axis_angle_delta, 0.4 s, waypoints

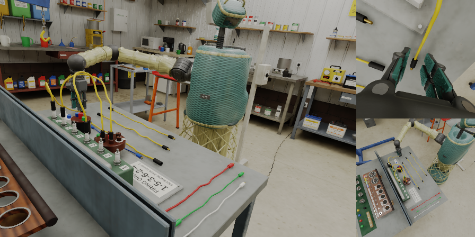R 606 -586 52, 0 0 -100, -9 -100 0, 35. Base. Camera 1486 366 467, -87 -36 -34, -41 91 11

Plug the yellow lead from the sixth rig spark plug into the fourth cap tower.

position: 0.0 0.1 -2.9; gripper: 3.4
base: 0.0 0.0 0.0
